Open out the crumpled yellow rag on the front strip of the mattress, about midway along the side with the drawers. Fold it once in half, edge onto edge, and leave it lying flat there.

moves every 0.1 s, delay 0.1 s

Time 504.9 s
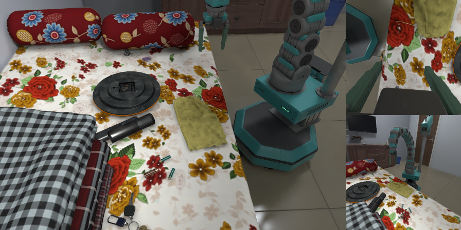C544 R538642490499600499401499483080e592557512

R508491513
R504496506
R501498502
hold
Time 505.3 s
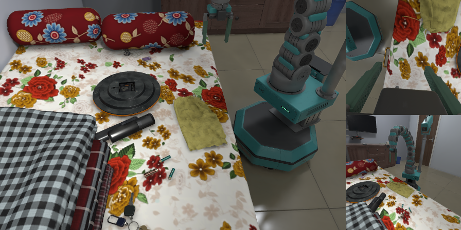C544 R541638494500600500401500483080e596555516

hold
hold
hold
hold
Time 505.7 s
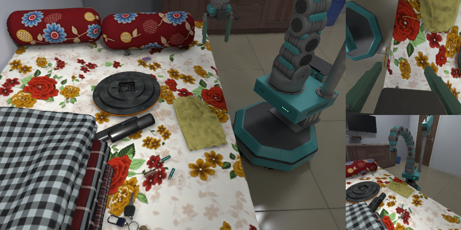C544 R541638494500600500401500483080e596555516

hold
hold
hold
hold
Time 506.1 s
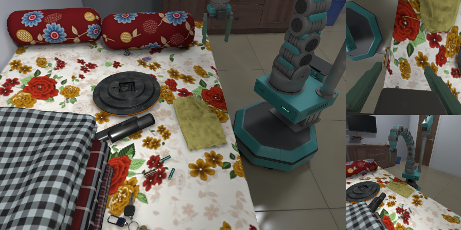C544 R541638494500600500401500483080e596555516

done
